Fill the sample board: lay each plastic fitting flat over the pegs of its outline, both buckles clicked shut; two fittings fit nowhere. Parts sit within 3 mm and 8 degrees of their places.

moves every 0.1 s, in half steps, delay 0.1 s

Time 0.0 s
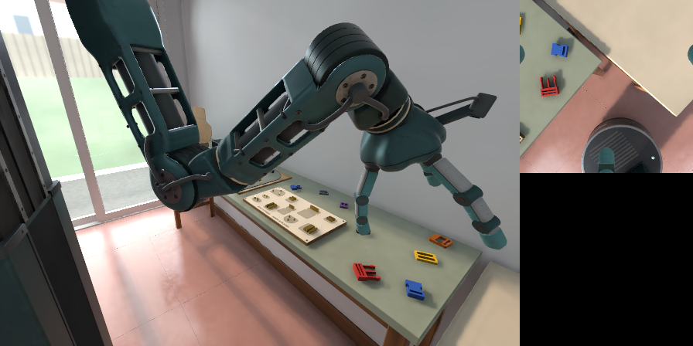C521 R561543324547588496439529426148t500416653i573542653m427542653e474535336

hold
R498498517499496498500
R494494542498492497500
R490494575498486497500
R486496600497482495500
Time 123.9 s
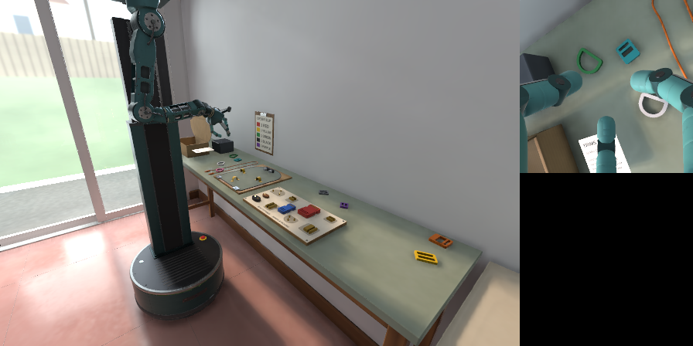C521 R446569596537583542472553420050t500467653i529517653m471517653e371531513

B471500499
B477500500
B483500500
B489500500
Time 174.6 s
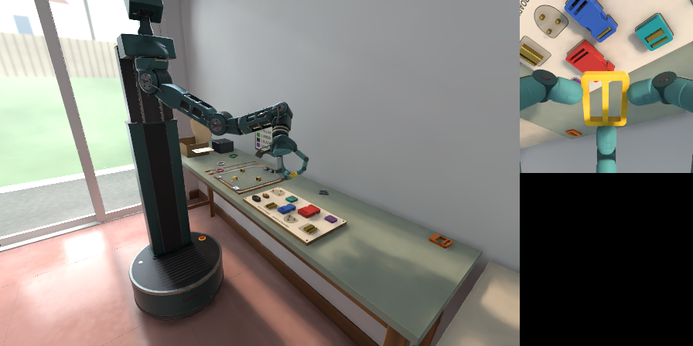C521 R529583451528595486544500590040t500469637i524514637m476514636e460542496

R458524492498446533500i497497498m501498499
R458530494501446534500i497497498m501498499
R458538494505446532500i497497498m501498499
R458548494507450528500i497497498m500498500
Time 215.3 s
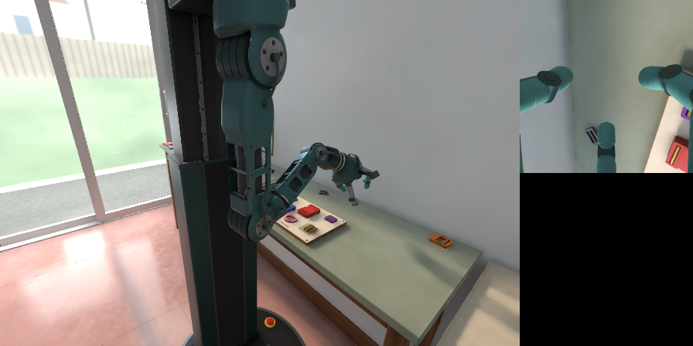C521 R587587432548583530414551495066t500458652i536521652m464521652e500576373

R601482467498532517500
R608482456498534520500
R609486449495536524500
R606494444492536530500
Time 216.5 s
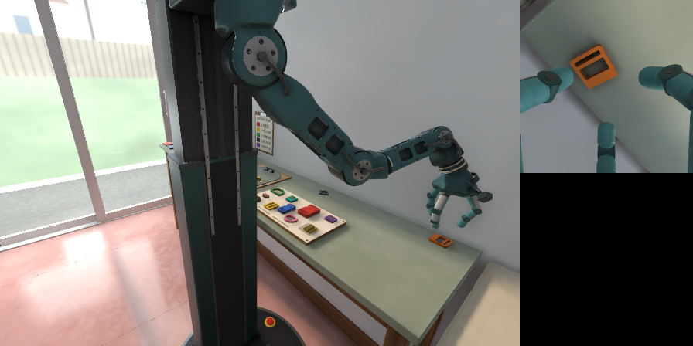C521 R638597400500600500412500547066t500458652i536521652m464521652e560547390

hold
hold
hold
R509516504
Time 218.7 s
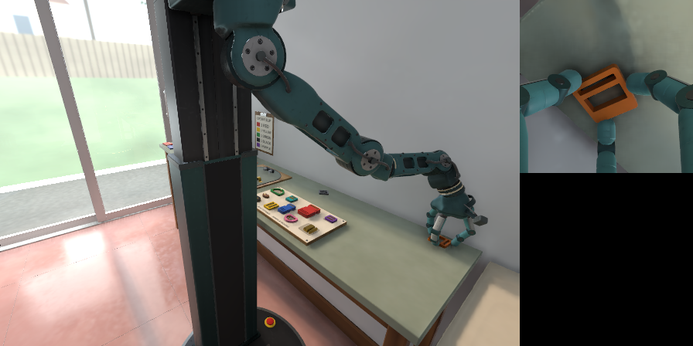C521 R642612402501600500412500547050t500466653i526515652m469518653e564542391

hold
R499504498
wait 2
R499492498
R499478498
R495454496500500493500
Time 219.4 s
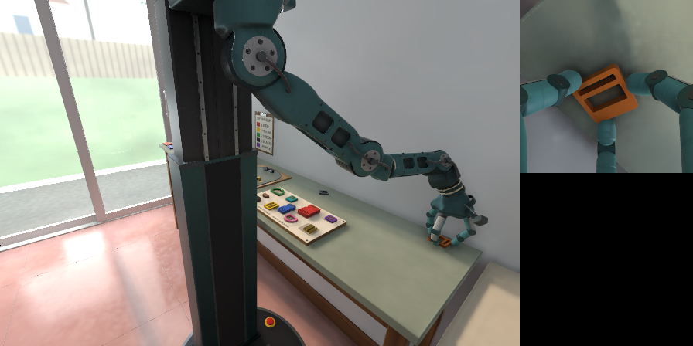C521 R642609402501600500412501547050t500466653i525515652m469518653e563543391

R488438491502500487500
R477434483503500482500
R468438477504498475500
R458446471504498467500
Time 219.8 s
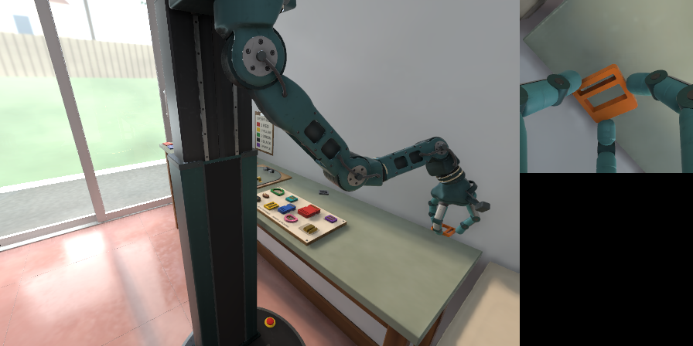C521 R638597399514599502412511547050t500466653i525515652m469518653e552555388

R451448468504498463500
R435448459505498456500
R418448450503498452500
R408454445501498458500
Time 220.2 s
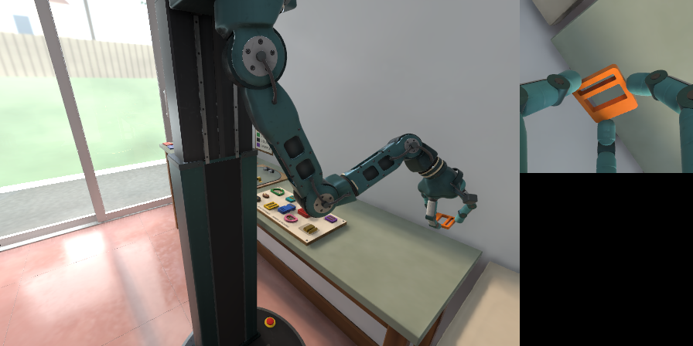C521 R625586391543590506419536546050t500466653i525515652m469518653e529570380

R411464450497498467500
R424476461495498480500
R444486470497500490500
R469494483
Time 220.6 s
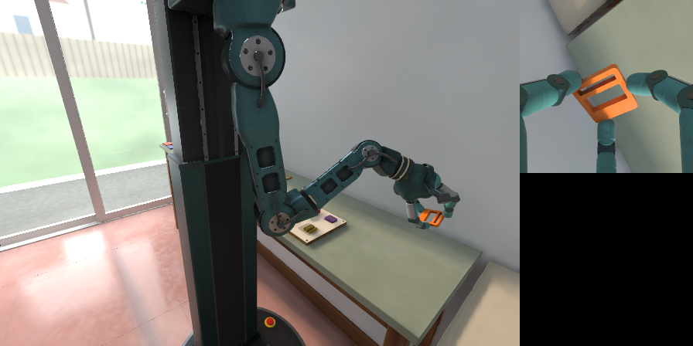C521 R609579381558581504426550545050t500466653i525515652m469518653e508575374

hold
hold
hold
hold
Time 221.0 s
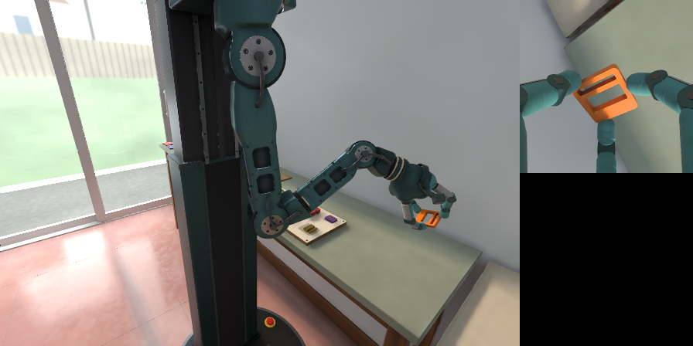C521 R609579381558582504426550545050t500466653i525515652m469518653e507575374

hold
B497500500
B487500500
B472500500
B458500501
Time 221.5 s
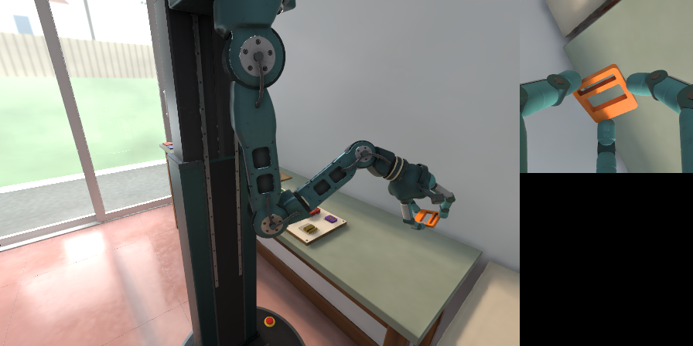C521 R607580383557582505426550545050t500466653i525515652m469518653e504575378

B448500501
B441500501
B437500501
B437500502
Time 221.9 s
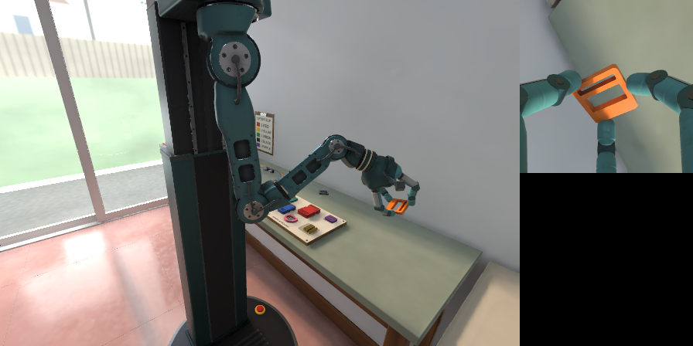C521 R592579405558582504426550545050t500466653i525515652m469518653e490575398

B442500502
B450500501
Ri498501500m507496498 B461500501
Ri498501500 B475500501
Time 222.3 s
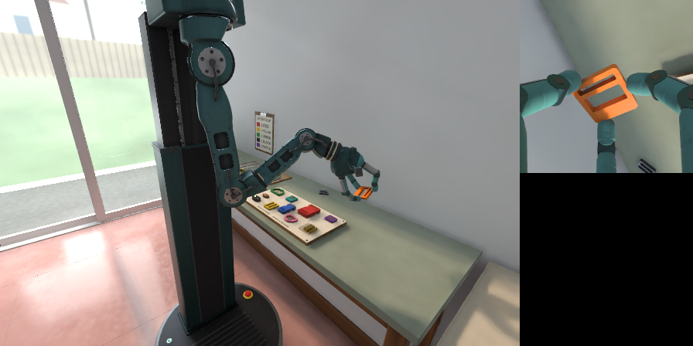C521 R578579423558581504426550544050t500466653i525515652m469518653e477575415

Ri498501500 B490500500
Ri498500499
Ri498500499
Ri498501499
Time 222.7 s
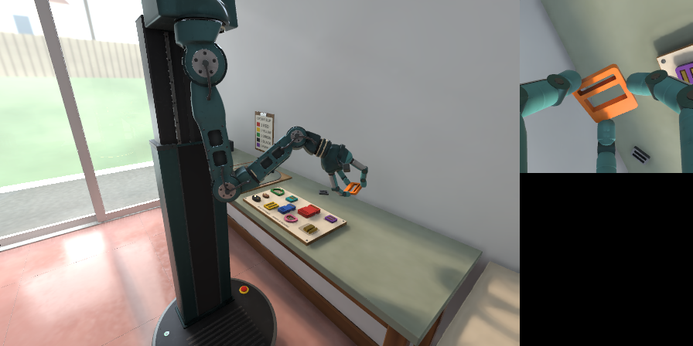C521 R578580425558582505426550544050t500466653i525515652m469518653e476575417

Ri499501500
Ri499501500
Ri498501500
Ri498500500
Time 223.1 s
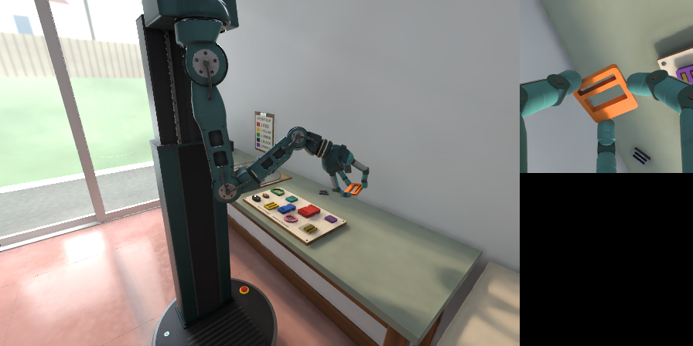C521 R577579425558582505426550544050t500466653i526515652m469518653e476575417

Ri498501500
Ri498501500
Ri498501500
R485498495498500501500i498501500
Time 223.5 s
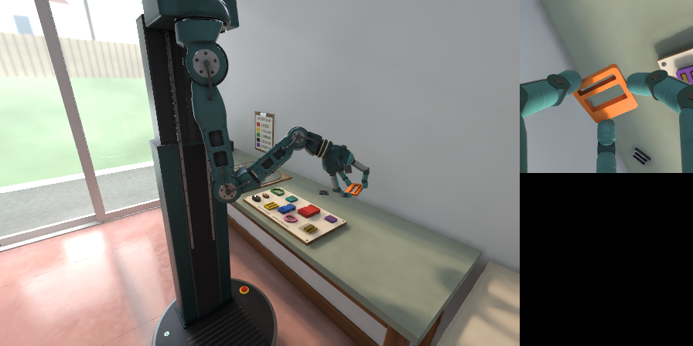C521 R577580425558582505426550544050t500466653i526515652m469518653e476575417

R462496483498500504500i498501499
R433496472495498512500i498501499
R411500466492498526500i498501500
R401510465491498540500i498501500
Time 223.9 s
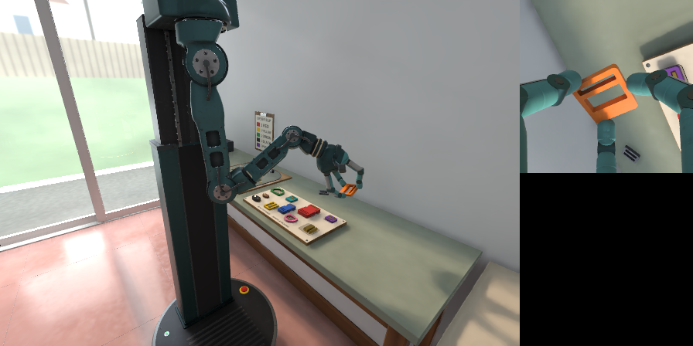C521 R567579421553585503422547542050t500466653i526515652m469518653e469576416

R404524470493496552500i498501500
R417540476496496558500i498501500
R434558482499496558500i498501500
R454566488499498547500i498501500
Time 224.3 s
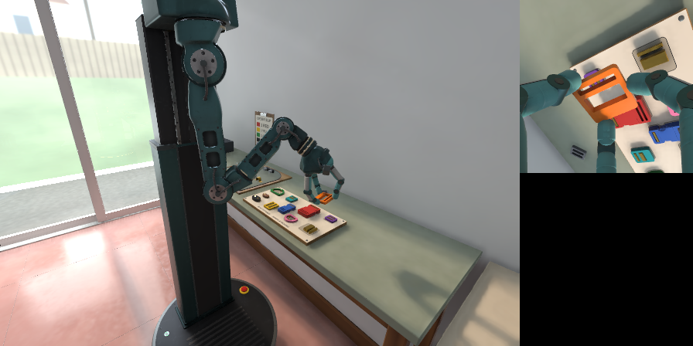C521 R548586415520598500410518539050t500466653i526515652m469518653e472576416

R473564493500498528500i498501499
R487548498501500513500i498501499
R495522499500500504500i498501499
Ri498501500
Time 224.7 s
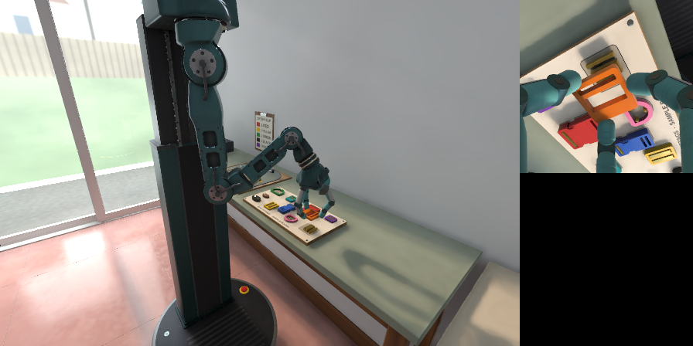C521 R542597413501600500408501538050t500466653i525515652m469518653e470576415

R500500500i498501500
Ri498501500
R502506499i498501500
R503518498i498501500
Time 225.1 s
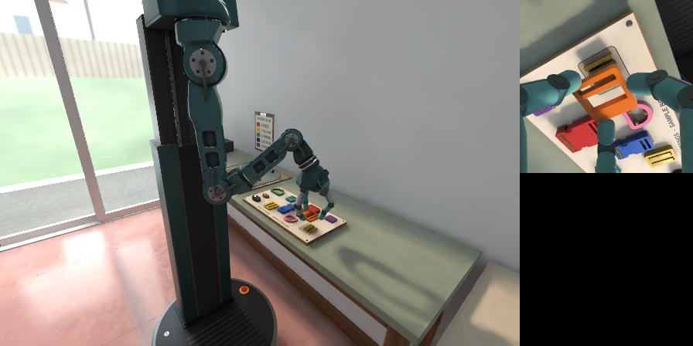C521 R542598413501600500407501538050t500466653i526515652m469518653e470576415

R502528496i498501500
R501532497i498501500
R502528499i498501499
R500520500i498501499
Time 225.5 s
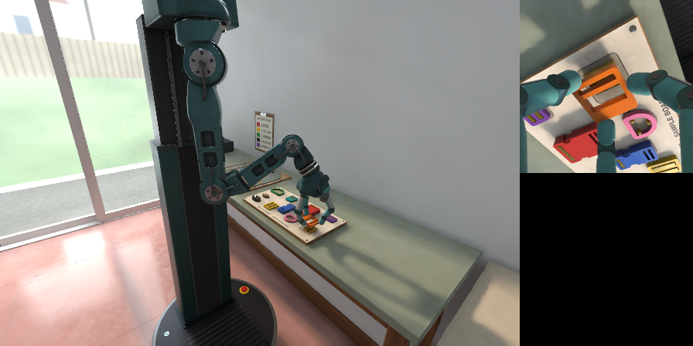C521 R542603413501600500407501538050t500466653i526515652m469518653e467576415

R500514500i498501500
R500510500i498501500
R500510500i498501500
R500508500i498501500
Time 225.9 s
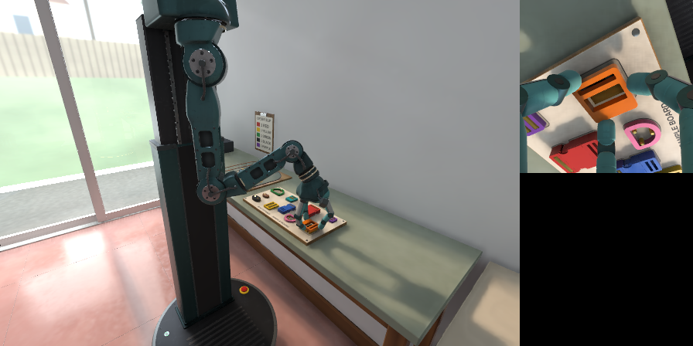C521 R542607413501600500407501538050t500466653i526515652m469518653e465576415

R500508500i498501500
R500508500i498501499
R500508500i498501499
R500506500i498501499
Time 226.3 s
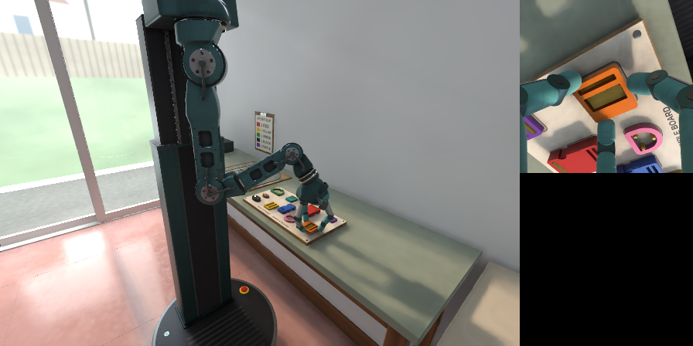C521 R542608413501600500407501538050t500466653i526515652m469518653e465576415

R500504500i498501500
Ri498501500
Ri498501500
Ri498501500
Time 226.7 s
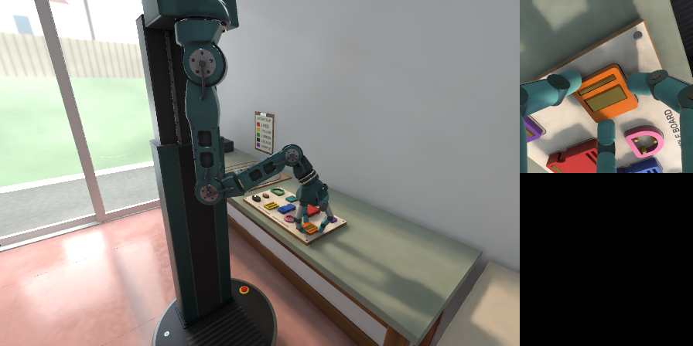C521 R542609413501600500407501538050t500466653i526515652m469518653e464576415

Ri498501500
Rt500503499i499500500m504498499
Rt500499500m500500501
Ri501501500m499501500
Rt500499500i502501500m498501500
Rt500498500i503502500m498501500
Rt500497500i503502500m497501500
Rt500495500i507504500m495503500
Rt500497499
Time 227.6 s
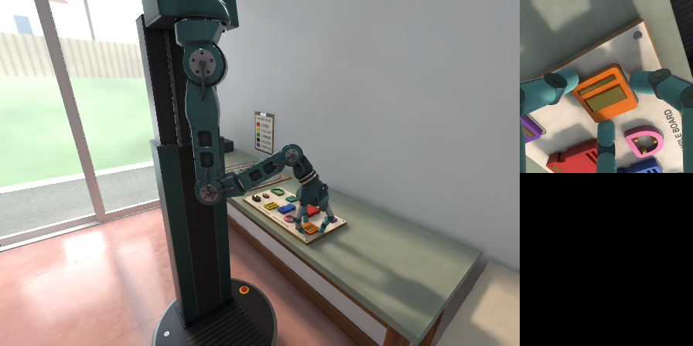C521 R542609413501600500407501538057t500462653i529517652m466519653e464576415

Ri505503500m495503499
hold
R500498500m499500500
R500492500m503498500
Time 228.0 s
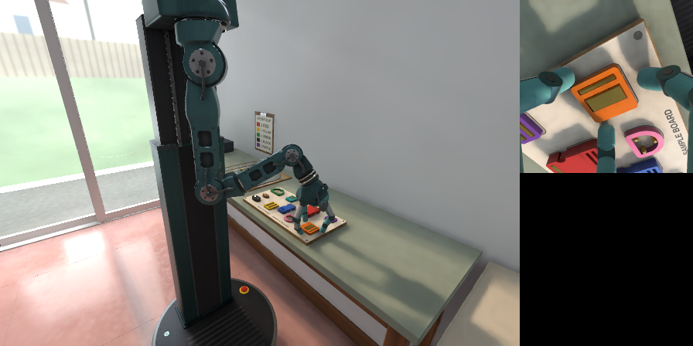C521 R542609413501600500407501538067t500459652i535520652m461522652e464576415

R500482500
R500472500
R500466500
R500464500
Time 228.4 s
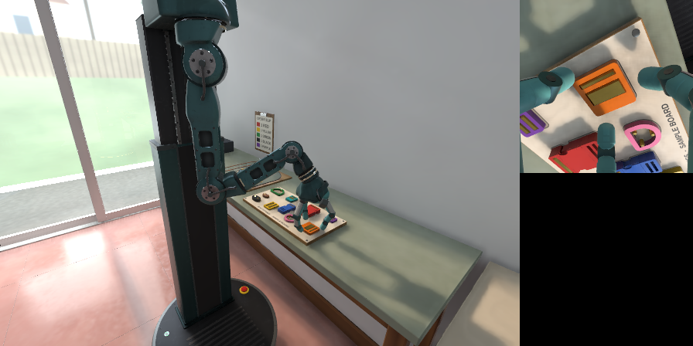C521 R542604413501600500407501538065t500459652i535520652m464521652e467576415

R500472500
R500486500
hold
hold
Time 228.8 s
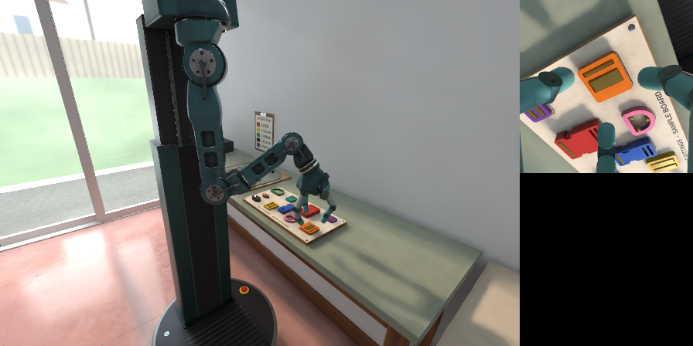C521 R542600413501600500407501538065t500459652i535520652m464521652e469576415

R514498501511512496500t500496500i503502500m497502500
R530494504522526490500t500491500i508505500m492504500
R542492501530536485500t500486500i513507500m488507500
R547490498535542484500t500484500i515509500m486508500
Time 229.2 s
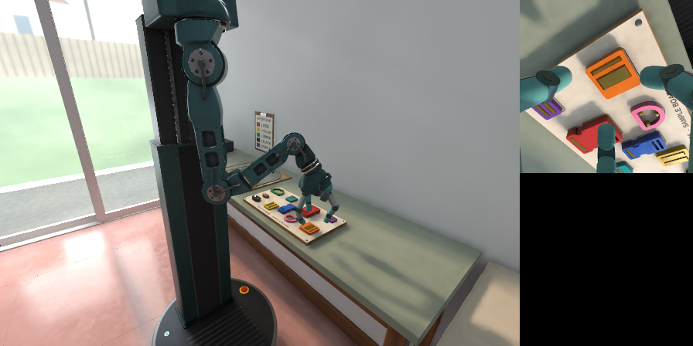C521 R546599414506599510413501549076t500453652i540523652m460523652e471576415

R548490491538548485500t500483500i516509500m485509500
R546490487539550487500t500483500i516509500m484509500
R542492480539548487500t500484501i515509500m484509500
R540492477539548487500t500482500i515509500m485509500
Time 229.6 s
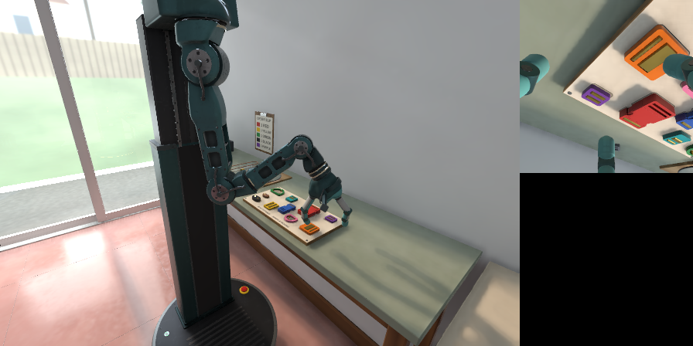C521 R557597412523592532434491575121t500431652i560534653m440534653e475576414

R537492472540550489500t500490501i511506500m489506500
R534494467539550491500t500492500
R533492460539550491500t500497500
R531492457538550490500t500499500
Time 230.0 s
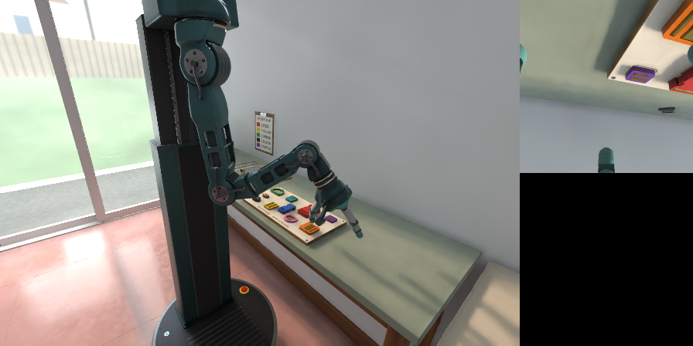C521 R565595406544578544462471588148t500415653i573542653m427542653e477575412

R530490452538550490500t500501500
R527490447536550491500
R523490440536552491500
R519492436538552490500
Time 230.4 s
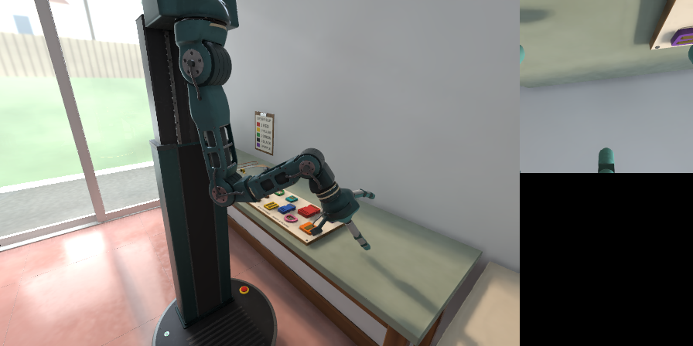C521 R572592394568560542495446584148t500416653i573542653m427542653e478575410

R517492433538552490500
R514492428536552491500
R509492423535552489500
R503494422535550489500
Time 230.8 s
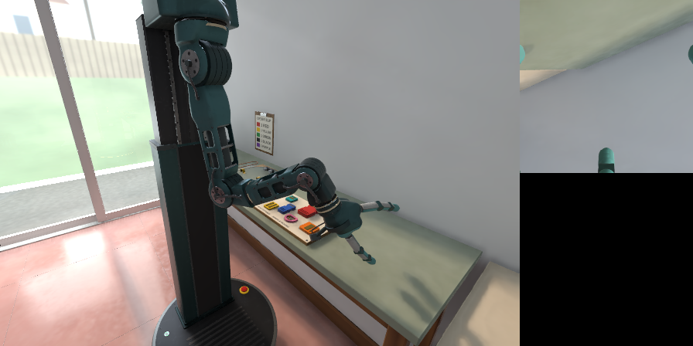C521 R576590381583546530517427566148t500416653i573542653m427542653e478575408

R497496419535550489500
R493498416536552491500
R486498416536552491500
R483500418537552488500
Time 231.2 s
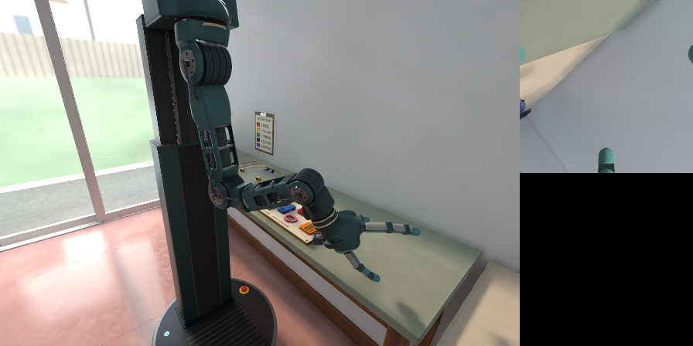C521 R575589363594534507529411536148t500416653i573542653m427542653e478575405

R480500421537552488500
R478500425539550487500
R478496434540548486500
R480492445542546485500
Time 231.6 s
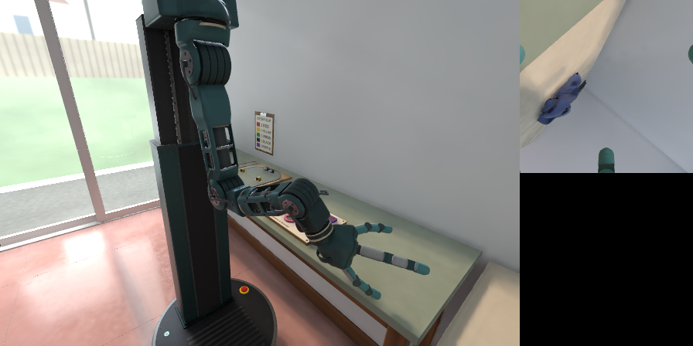C521 R571589346594527481527404499148t500416653i573542653m427542653e478574403

R485486458543542482500
R492482470545540481500
R500478484549536481500
R505474497552532482500
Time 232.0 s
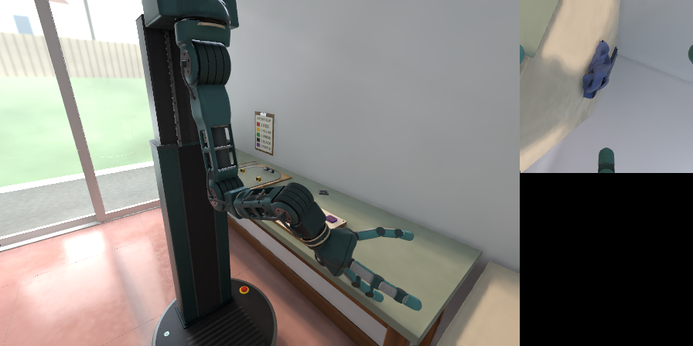C521 R568586337589525461509408462148t500416653i573542653m427542653e478574401

R507474508554528481500
R510474517555524482500
R513476530558520485500
R516478539560518488500
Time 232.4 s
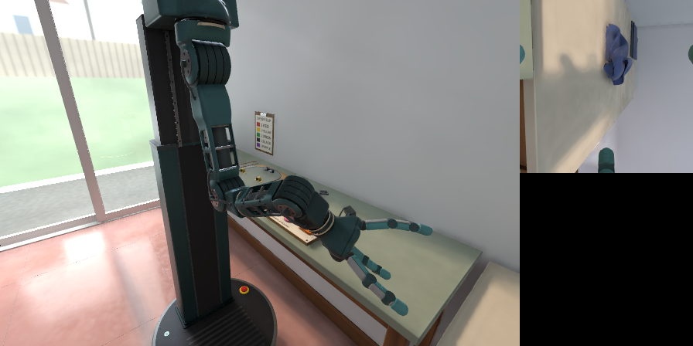C521 R570580339584531455488430430148t500416653i573542653m427542653e480574400

R515480549562514492500
R514480557563510494500
R513482566562506496500
R511482575563502501500
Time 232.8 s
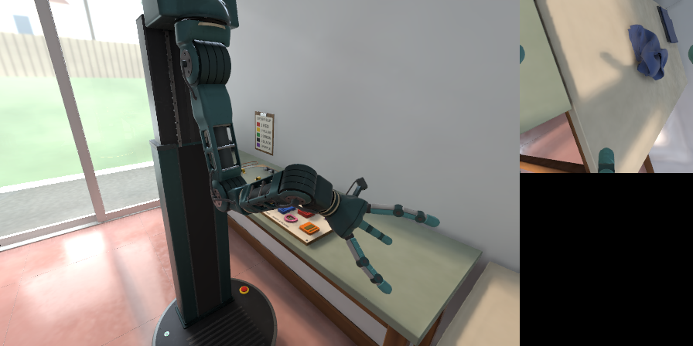C521 R573576352582547467477474406148t500416653i573542653m427542653e482573399

R506480582563498505500
R500478588563494510500
R493476592562492515500
R486474596561488518500
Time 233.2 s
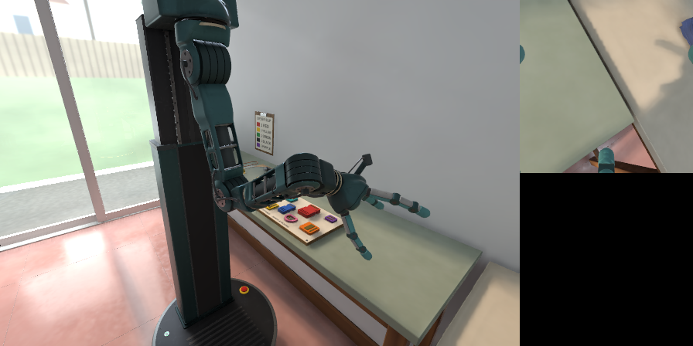C521 R573573369579560490479512403148t500416653i573542653m427542653e484573398

R476472599559486522500
R467472600556482525500
R457468598552478530500
R449464599550474534500
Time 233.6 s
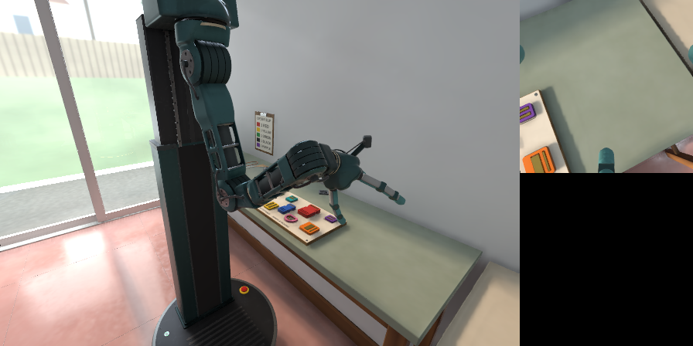C521 R566566393564571530484550415148t500416653i573542653m427542653e486572398

R440462592543474535500
R436464581539472535500
R440470564530474531500
R453478546521480525500
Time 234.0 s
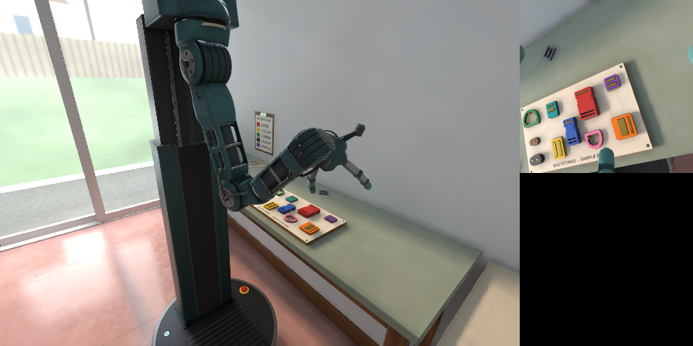C521 R554559410541571557485567427148t500416653i573542653m427542653e488571397

R473488525511488515500
hold
hold
hold
